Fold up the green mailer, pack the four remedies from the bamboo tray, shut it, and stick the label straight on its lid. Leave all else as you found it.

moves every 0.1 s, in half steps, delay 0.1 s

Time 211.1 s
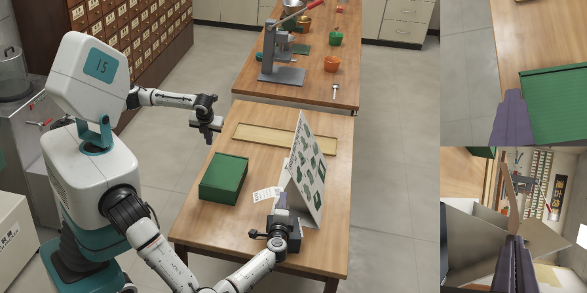C535 R563766563520500598500400500000e494766445 L498768643509591540596502472000e421714640

R434500586500502497500e507506520
R434498586499506496500
R434498586498510494500
R432498587499514491500 L502500499
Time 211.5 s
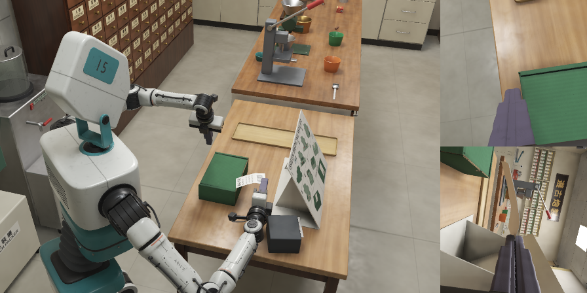C535 R546766585524500597497400501000e498766451 L498768643509591540596502472000e421714640

R433498584500514490500e555458549 L508510487
R437502580499516491500e540480568 L516518474
R434506583496516491500 L518522467
R437508580496514491500 L518522467
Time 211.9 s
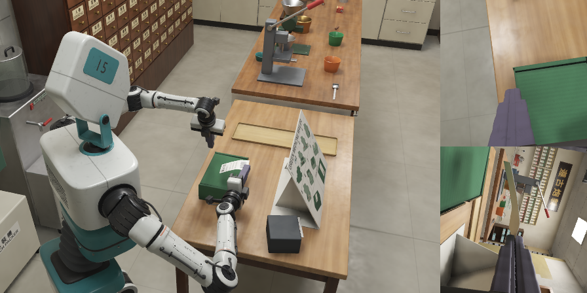C535 R531766604536498593489401502000e507761466 L501771638509591540596503472000e424716638

R448534565497514490500e473546579 L519522469
R466558545497514490500e452560560 L516520471
R483542520 L510512480
R496514505
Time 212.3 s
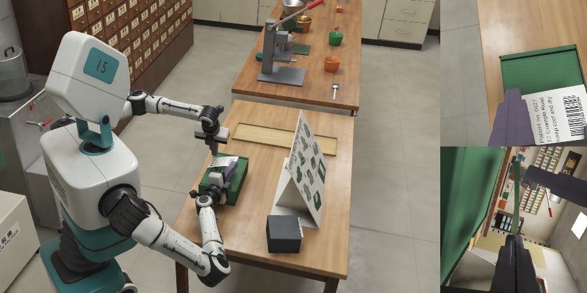C535 R523774614544497590483402505000e501771479 L504775632509591540596503472000e428718634

hold
R500500500500500500500
hold
R500502500 L500502500
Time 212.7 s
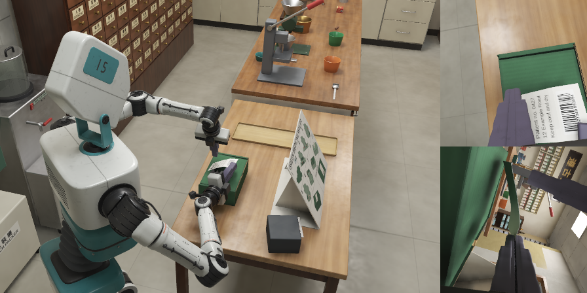C535 R523775614544497590483402505000e500771479 L504775632509591540596502472000e428718634

R502512499500504500500 L502518496
R506522498500506500500 L505534494
R509528499501504502500 L505540494
R509526499 L505538494
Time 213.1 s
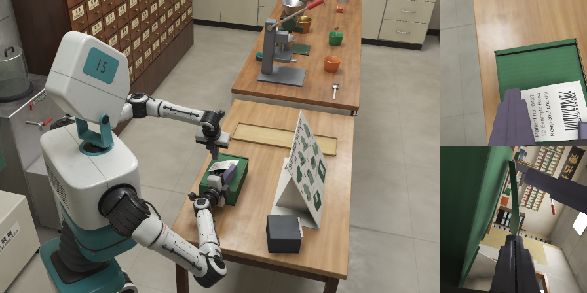C535 R524779614546497589484401505000e498773480 L505781631509591540596503472000e429721633

R503514498 L504536495e502514496
R502506499 L503532498e505506496
L500520500e502504499
L498510501e498504501
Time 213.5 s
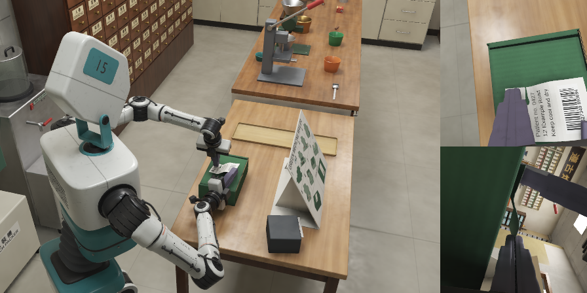C535 R524781614546497589484401505000e497774480 L506787631509591540596502472000e430723632

Le500506500
R503500498
hold
R502498499500500500513
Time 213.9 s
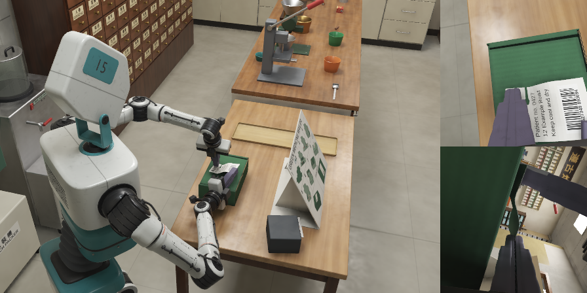C535 R524781614546497589484401505000e497774480 L506787631510591540596502472000e430723632

hold
hold
hold
hold
hold
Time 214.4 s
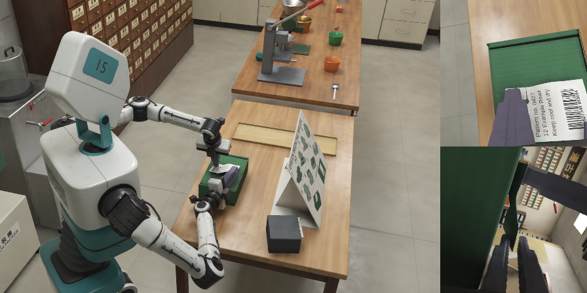C535 R524781614546497589484401505013e498774480 L506787631510591540596502472000e430723632

R501502502
hold
R499502498
R491502481
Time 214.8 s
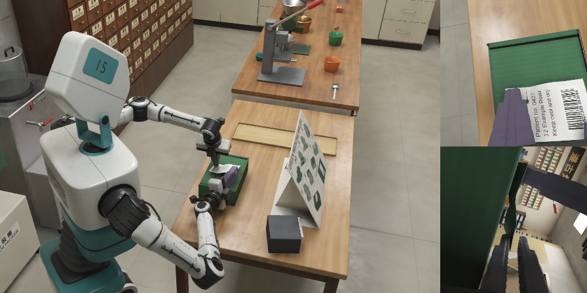C535 R524781614546497589484401505013e497774479 L506787631510591540596502472000e430723632

R480502460
R467504435
R458504422 L498508501
R473502450 L498498494
